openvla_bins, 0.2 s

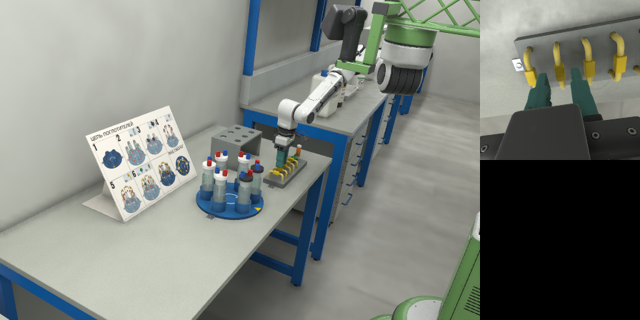R 168 10 1669, -10 90 42, 46 -34 82, 28. Base. Camera 1583, 10 -90 -42

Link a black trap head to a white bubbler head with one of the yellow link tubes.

127 141 134 128 130 129 77 128 128 128
